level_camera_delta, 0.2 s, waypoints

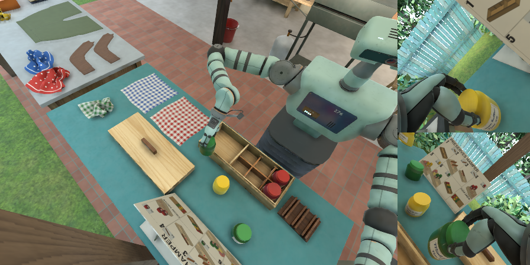R 90 677 412, -3 100 -4, -60 -5 -80, 48, tips 14 9 105, 17 70 105, 4 70 106. L 346 746 -176, -5 100 -5, 68 7 73, 48, tips 12 -5 105, 18 -66 105, 3 -66 105. Base. Camera 1646, 6 83 55, 100 -7 0

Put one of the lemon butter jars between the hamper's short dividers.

R500498501500500500486t503540487i500472494m501486496 L499479521501499500485t503460490i498526493m501516496 B500501500
